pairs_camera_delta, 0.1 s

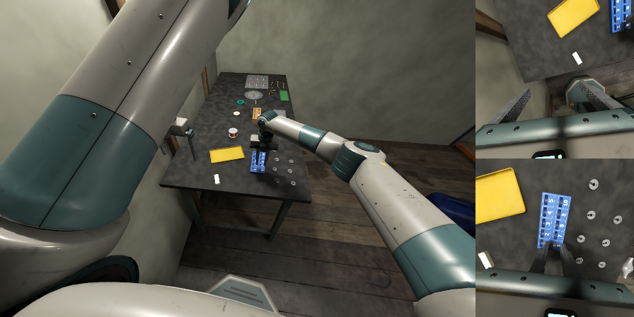R 123 22 838, 0 68 73, 99 11 -11, 30. L -239 -19 657, 0 68 73, 97 17 -16, 128. Camera 698, 0 -68 -73

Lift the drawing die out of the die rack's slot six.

R: position x=+0 y=+6 z=+7 | L: position x=+0 y=+0 z=+0 rotation rx=+0.1 ry=+0.0 rz=+0.0
